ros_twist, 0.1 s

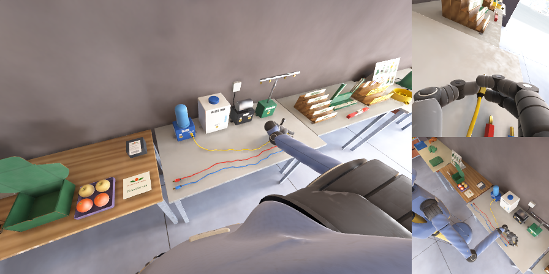R 558 -916 61, -4 -82 -57, -96 -13 25, 1, tips 0 -13 158, 15 2 156, -15 18 161. Base. Head -24 49. Camera 124 -40 889, 60 -26 -76, -41 -91 0

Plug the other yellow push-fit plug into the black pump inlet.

twist: {linear: {x: 0.091, y: 0.139, z: 0.115}, angular: {x: 0.00, y: -0.01, z: 0.73}}
gripper: {position: 0.001}
thumb: {thumb_x: 0.000, thumb_y: 0.023, thumb_z: -0.011}
index: {index_x: 0.000, index_y: -0.017, index_z: -0.009}
middle: {middle_x: 0.000, middle_y: -0.018, middle_z: -0.004}
cmd_vel: {linear: {x: 0.000, y: 0.000}, angular: {z: 0.00}}
head: {pan: 0.00, tilt: 0.00}
